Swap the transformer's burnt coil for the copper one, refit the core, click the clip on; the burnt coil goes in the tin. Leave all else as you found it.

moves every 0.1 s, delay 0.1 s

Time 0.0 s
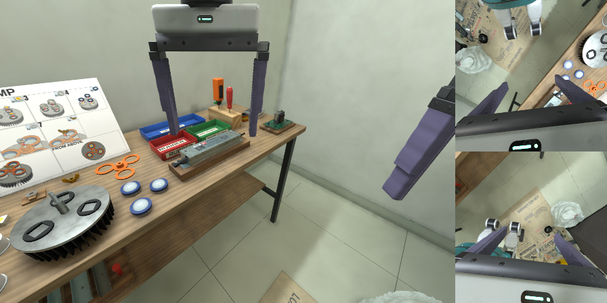C533 R573544293500600500600500497128e615487232 L492535321500600500400500503128e435481274

hold
B502500496
B506500484
B513500469
B519499455
R501501500 L501501501 B524499444
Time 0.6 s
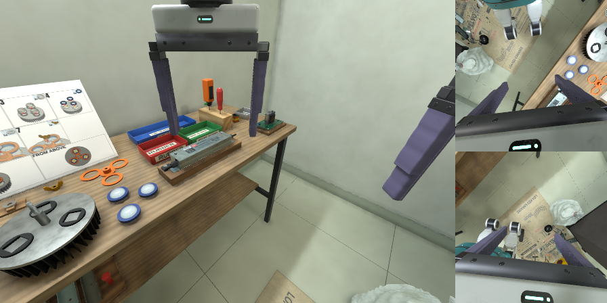C533 R573544293500600500600500497128e615488233 L492535321500600500400500503128e434481272

B527498435
L501500500 B529498430
R501500500 B529498429
L501500500 B528498432
B526498437
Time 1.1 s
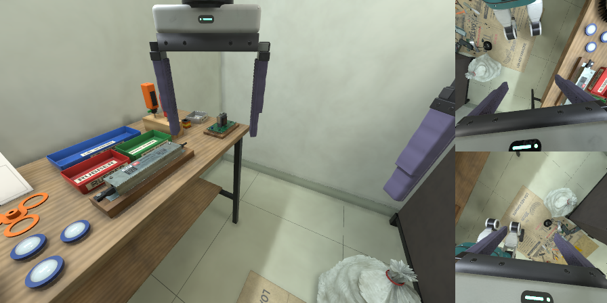C533 R573544293500600500600500497128e616488231 L492535321500600500400500503128e435481274

B522499446
B517500458
R499499500 L499499499 B511500472
B505500487
R499500500 L498500499 B505500497
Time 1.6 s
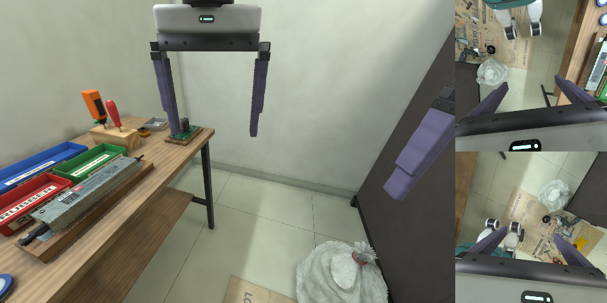C533 R573544293500600500600500497128e616488232 L492535321500600500400500503128e435481274

B512500501
B522500500
L501501503 B532500499
B541500499
R500500501 B549500499
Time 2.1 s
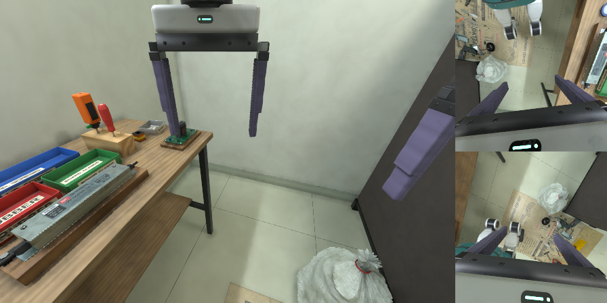C533 R573544293500600500600500497128e615488230 L492535321500600500400500503128e434481272

B556500499
B561500498
B564500498
B567500498
B568500498
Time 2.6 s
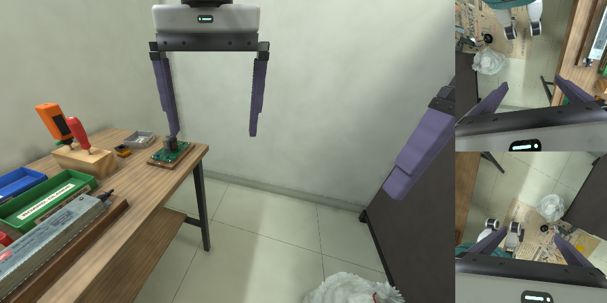C533 R573544293500600500600500497128e616488232 L492535321500600500400500503128e435481275

B567500498
B564500499
B560499499
B556499499
L500500499 B550500499
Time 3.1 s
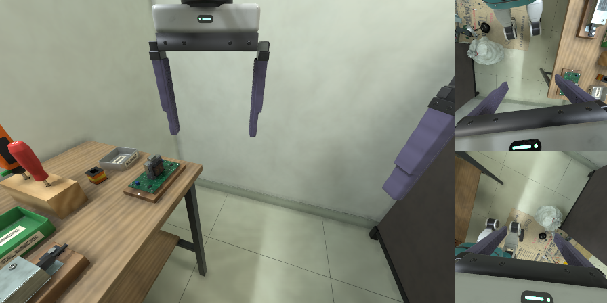C533 R573544293500600500600500497128e615487232 L492535321500600500400500503128e435481274

B542500499
B533500499
B523500499
B514500499
hold
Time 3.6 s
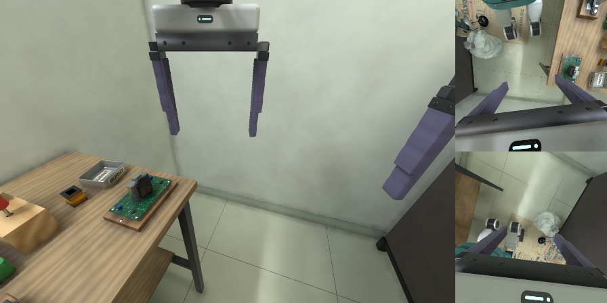C533 R573544293500600500600500497128e615487232 L492535321500600500400500503128e435481274

hold
hold
hold
hold
R500499500 L500499500
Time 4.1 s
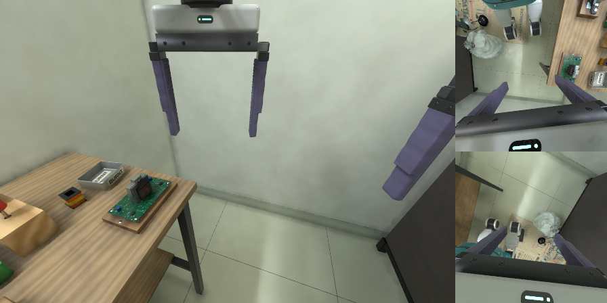C533 R573544293500600500600500497128e615487232 L492535321500600500400500503128e435481274

R500495500e500495500 L500495500e500495500
R500488500e500488500 L500488500e500488500
R500481500e500482500 L500481500e500482500
R500476500e499478500 L500476500e501479500
R500475500e499477500 L500475500e501478500
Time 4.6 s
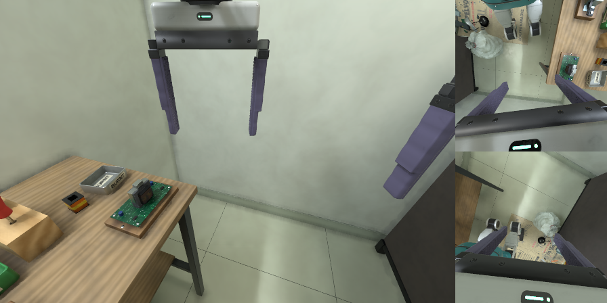C533 R573543293500600500600500497128e615489232 L492534321500600500400500503128e435482274

R500477500e499478500 L500476500e501478500
R500479500e500479500 L500479500e501479500
R500479500e500479500 L500480500e500479500
R500479500e500479500 L500479500e500479500
R500479500e500479500 L500479500e500479500
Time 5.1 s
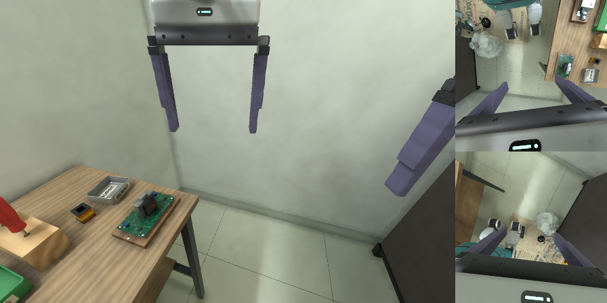C533 R573543293500600500600500497128e615488232 L492534321500600500400500503128e435482274

R500480500e500479500 L500480500e500479500
R500480500e500479500 L500480500e500479500
R500483500e501480500 L500483500e499480500
R500489500e502485500 L500489500e498483501
R500496500 L500496500
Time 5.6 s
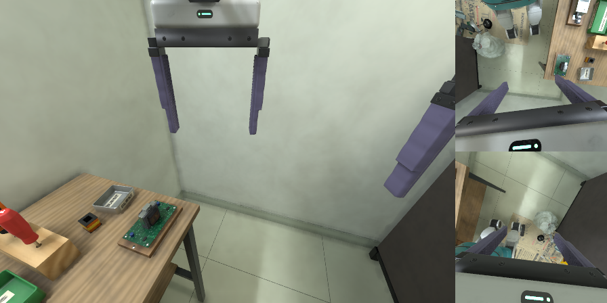C533 R573544293500600500600500497128e615488232 L492535321500600500400500503128e435482274

hold
hold
hold
hold
L500499500500490500500
L500500500500478500500
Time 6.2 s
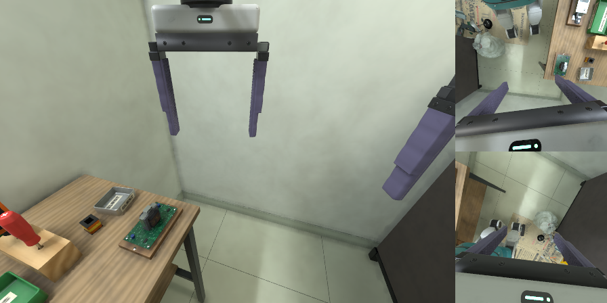C533 R573544293500600500600500497128e615487232 L492535321500600500400500503128e435481274

L500500500500466500500
L500500500500458500500e507492490
L501500500500456500500
L501499500500455500500
L500499500500455500500e503496496
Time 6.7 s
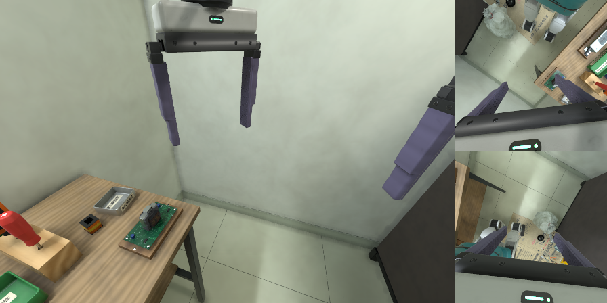C533 R573544293500600500600500497128e615487232 L492535321500600500424500435128e438478270

L500500500500455500500e500499499
L499500500500455500500
L500500500500456500500e499501500
L501499500500461500500
L499502501500468500460e495503504
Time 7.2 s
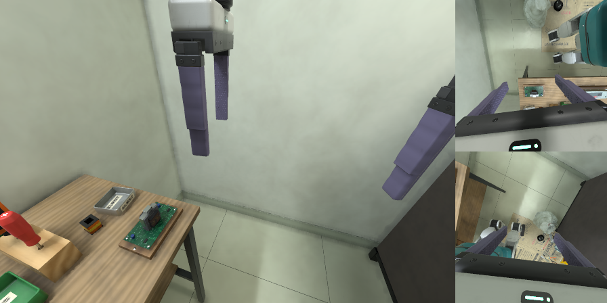C533 R573544293500600500600500497128e615487232 L492535320500600499497499400128e439477269

L493507502500479500460
L485515503500486500460
L478524505500487500500e475506505
L473530507500485500460e470510507
L471533508500483500460e468513508
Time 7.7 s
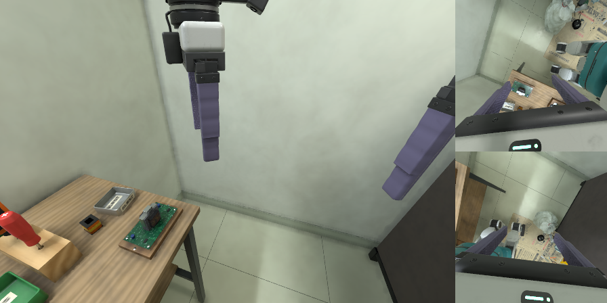C533 R573544293500600500600500497128e615487232 L486542322500600500531500405101e431479271

L470533507500482500460e471511506
L470533507500482500471e472513505
L470533507500483500500e471517506
L469533507500483500500e470521508
L469533507500482500500e470523508
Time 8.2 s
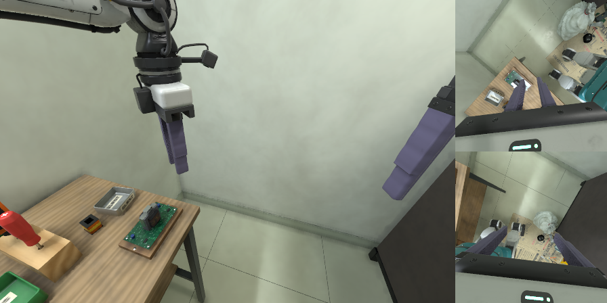C533 R573544293500600500600500497128e615488232 L470560326500600500561499420032e415487275

L470533508500482500500e473522506
L470533508500482501500e476522504
L470533507500482501500e476524503
L470533507500483500500e475528503
L471532507501483500500e478524501
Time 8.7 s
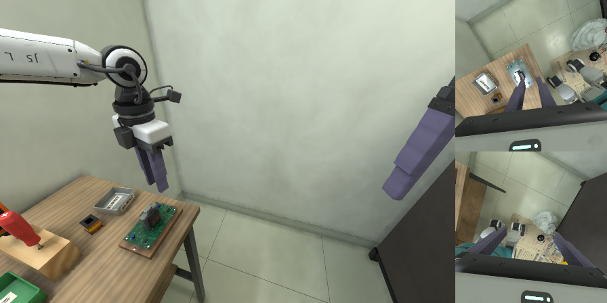C533 R573544293500600500600500497128e615488232 L453578329500600499584499446032e400499277

L473530506501484500500e482521499
L479523505500488501500e486519500
L486515504500492501500
L493507502
L498502500500499500500
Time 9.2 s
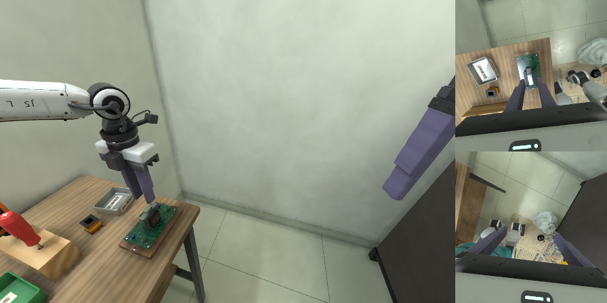C533 R573544293500600500600500497128e616487232 L441592332500600500595500469032e391511277

L500500500
hold
L500501500
L500508499
L500516499
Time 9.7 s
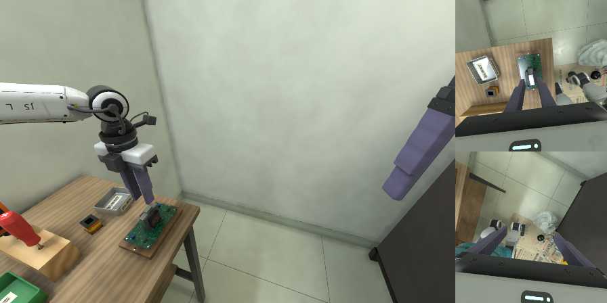C533 R573544293500600500600500497128e615487232 L440594332500600500595500470032e391511277

L500520499
L501519499
L500517499
L500514500e498509502
L500508500e498507501
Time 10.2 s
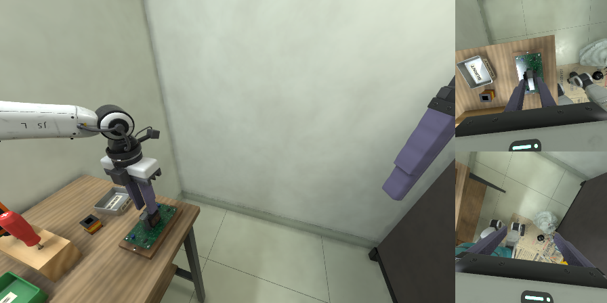C533 R573544293500600500600500497128e615487232 L440603332500600499595500470032e391515279

hold
hold
L500500500501500500468
hold
L500500500500500500500
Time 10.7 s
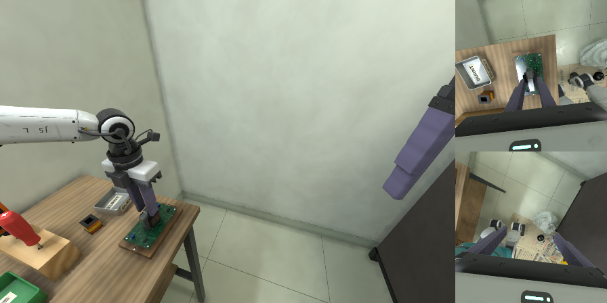C533 R573544293500600500600500497128e615487232 L440605332500600500595500469022e390516279

hold
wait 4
L501495500
L501490500
L501480500
L499476499
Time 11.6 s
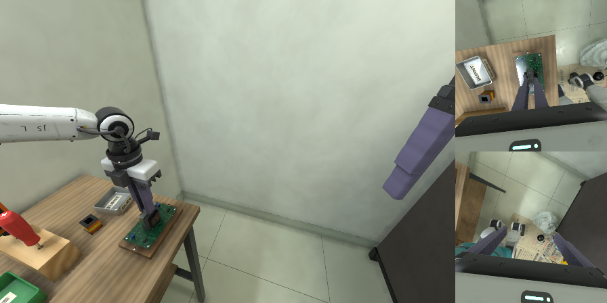C533 R573544293500600500600500497128e615487232 L440603332500600500595500469013e390515279

L498475496
L499476489
L498486474
L497498461
L496505454e479501477
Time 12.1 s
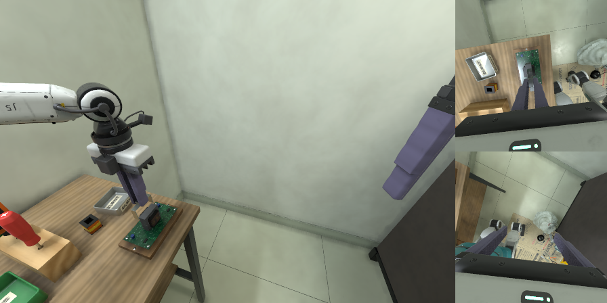C533 R573544293500600500600500497128e615487232 L440591324500600501595500469013e384512271

L496509453e480503477
L497517457e481514482
L498527464e484524490
L498536476
L499540488e494523503
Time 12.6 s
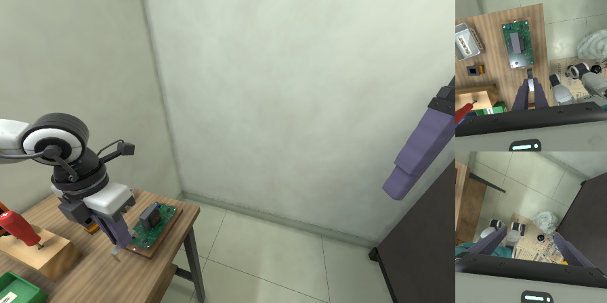C533 R573544293500600500600500497128e615487232 L438601302500600501595500469013e375520263

L500535496e498519506
L500526499
L500516500
L500510500
L500506500
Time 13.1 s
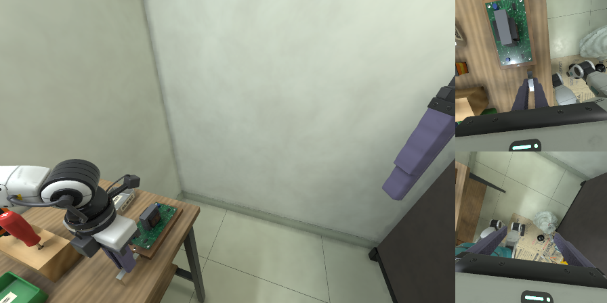C533 R573544293500600500600500497128e615487232 L438616300500600500595500469013e375526266

hold
hold
hold
L500500500500500500515
hold
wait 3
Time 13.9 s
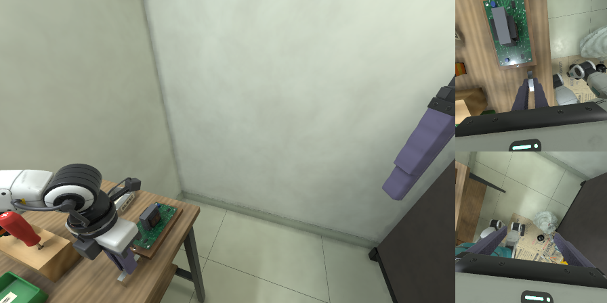C533 R573544293500600500600500497128e615487232 L438617300500600500595500469017e375527266

hold
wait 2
L500488500
L500475502
L501465510
L502463521500500500512
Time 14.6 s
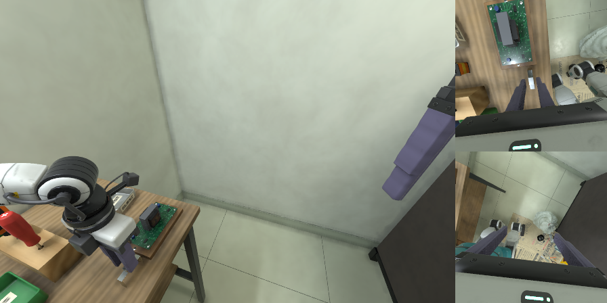C533 R573544293500600500600500497128e615487232 L438611300500600500595500469028e375525264

R500500500 L503474535e514485514
L503488547e521488523
L504497551
L504501548
L502506538
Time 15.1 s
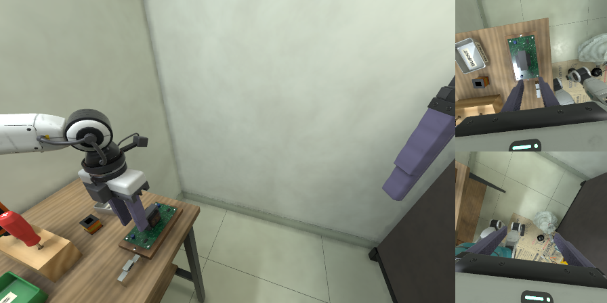C533 R573544293500600500600500497128e615487232 L440600322500600500595500469040e385519275

L501512525
L501517513
L501518504
L500511500
hold
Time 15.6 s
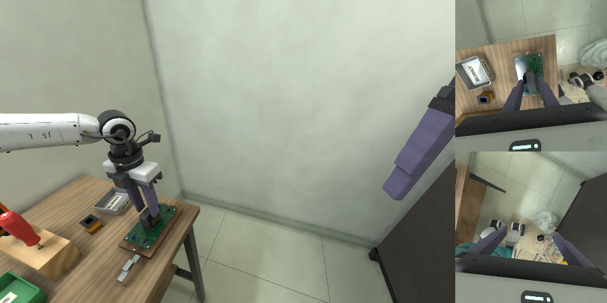C533 R573544293500600500600500497128e615487232 L440607332500600500595500469040e388522280

hold
L499500500500500500460
hold
L500500500
hold
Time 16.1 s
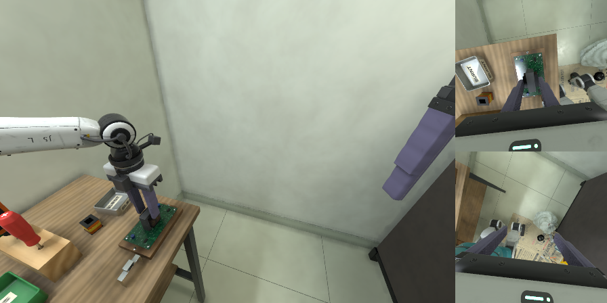C533 R573544293500600500600500497128e615487232 L440607332500600500595500469040e388522280

hold
hold
hold
hold
L500490500
L499480499
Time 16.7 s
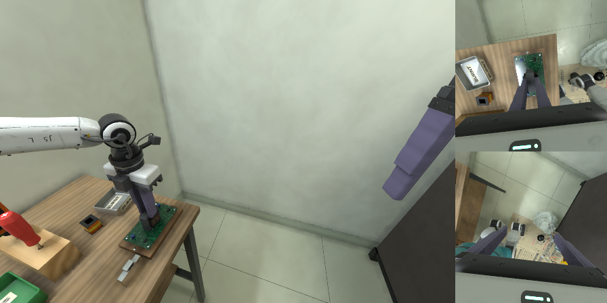C533 R573544293500600500600500497128e615487232 L440607332500600500595500469020e388522280

L496476493
L490479485e489490485
L482489472
L475500461
L472509456
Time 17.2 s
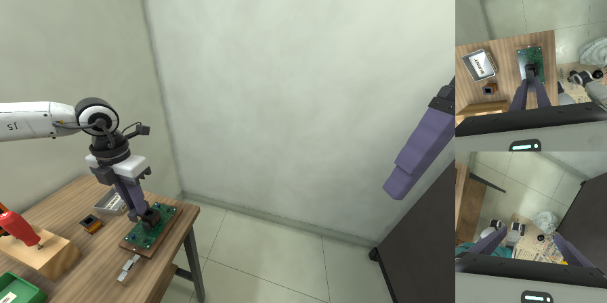C533 R573544293500600500600500497128e615487232 L434598323500600501595500469020e379520268

L472516458
L478528467
L486538478
L493538488
L497531496
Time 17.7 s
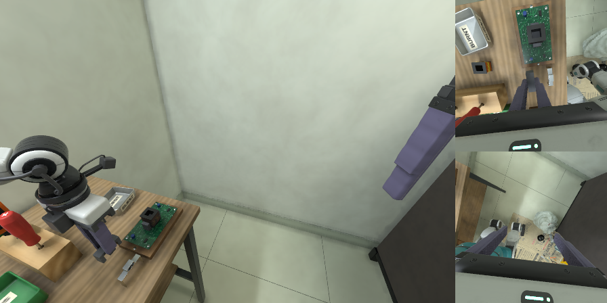C533 R573544293500600500600500497128e616487232 L423612305500600500595500469020e369530255

L500521500
L500513501
L500506500
hold
hold
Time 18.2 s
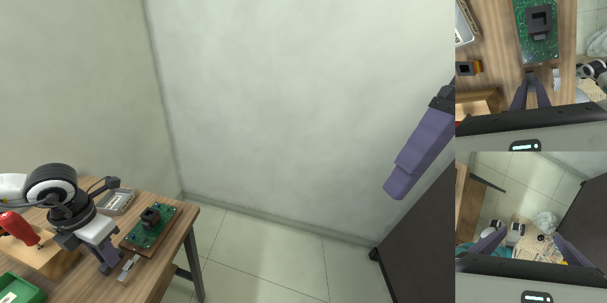C533 R573544293500600500600500497128e615487232 L423620305500600500595500469020e369532256

hold
L500499500500500500515
hold
L500500500
hold
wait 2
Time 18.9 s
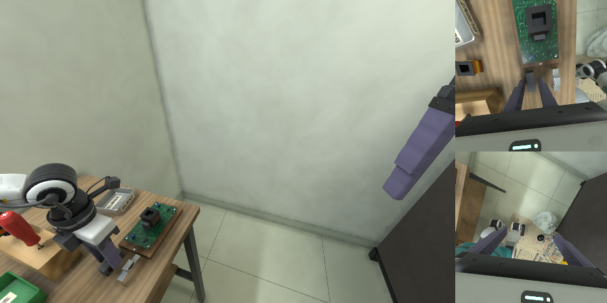C533 R573544293500600500600500497128e615487232 L423620305500600500595500469035e369532256

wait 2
L500489500
L501476501
L503465505
L508462511500500500525
L516470524
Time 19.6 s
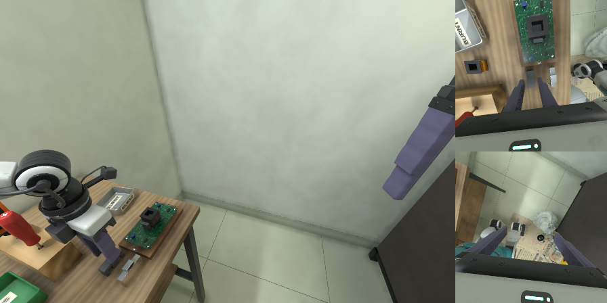C533 R573544293500600500600500497128e615487232 L424611305500600500595500469035e369530255

L522483536
L526494541
L527499541
L523502535
L518506528e523496523
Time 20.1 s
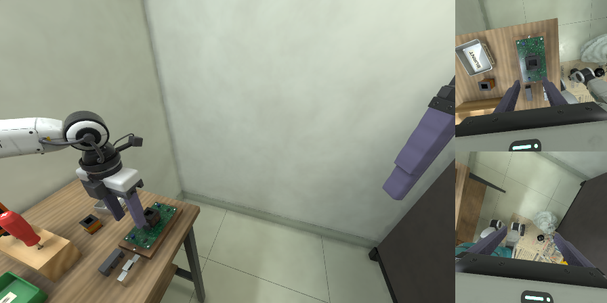C533 R573544293500600500600500497128e615487232 L435602324500600500595500470060e381523273

L510514517
L504520507
L501521502
L500517501
L500510500
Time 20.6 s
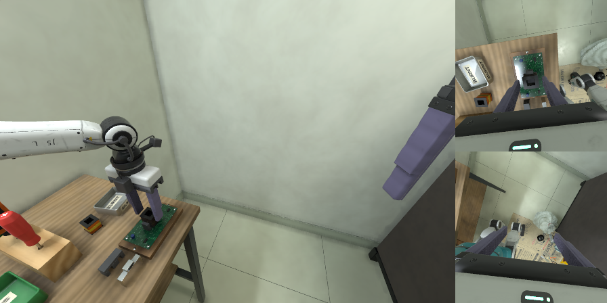C533 R573544293500600500600500497128e615487232 L440611332500600500595500469060e388526281

hold
hold
L499500500500500500460
L500500500500500500460
L500500500500500500460
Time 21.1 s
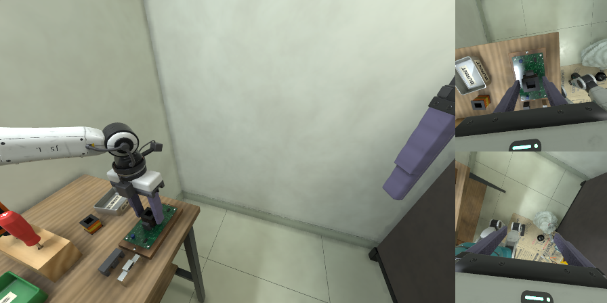C533 R573544293500600500600500497128e615487232 L440613332500600500595500469060e388526281

hold
L500500500500500500460
L500500500500500500490
L500500500500500500490
L500500500500500500490
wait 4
L500490500
L499481501
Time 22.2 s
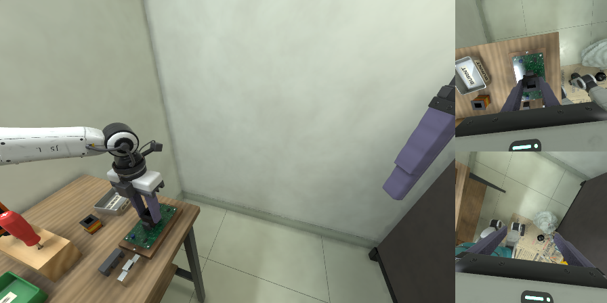C533 R573544293500600500600500497128e615487232 L440612332500600500595500469041e388526281

L495475503500499500500
L487476507500498500500
L474485515500497500500
L462495521499496500500
L456501525500495500500
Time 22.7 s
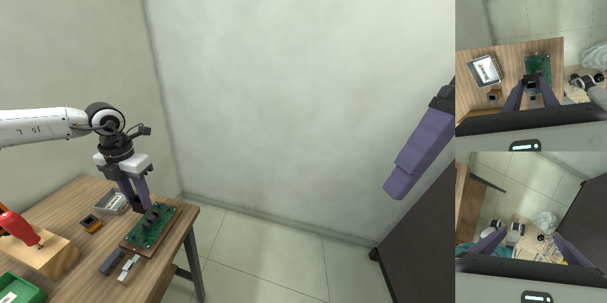C533 R573544293500600500600500497128e615487232 L429602338500600500596499474041e385524278

L455502526500494500500e497504498
L455501525501494501500e500502501
L455501525501495501500e503504505
L457506524501495501500
L463511521501496501500
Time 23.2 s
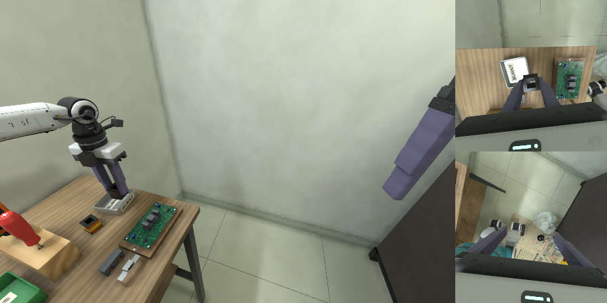C533 R573544293500600500600500497128e615487232 L405604351501600499599499484041e386527279

L477515514501498501500
L490517506500499501500
L498511502
hold
hold
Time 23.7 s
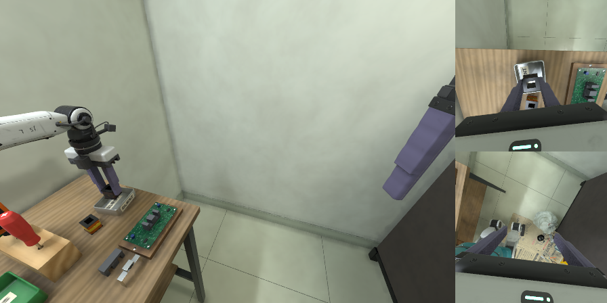C533 R573544293500600500600500497128e615487232 L398610355500600500599500486041e387531281

hold
L499508500
L499517501
L500520501501499500500
L500517500
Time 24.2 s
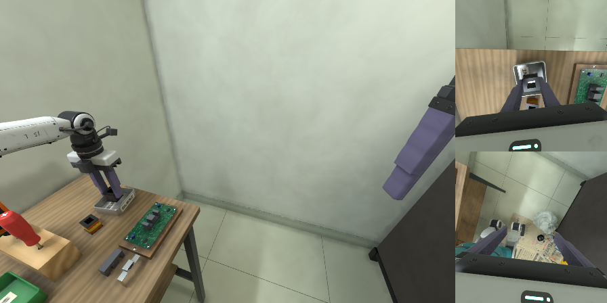C533 R573544293500600500600500497128e615487232 L398616355500600500599500487041e388533282

L500513500
L500509500
L501504500
hold
hold
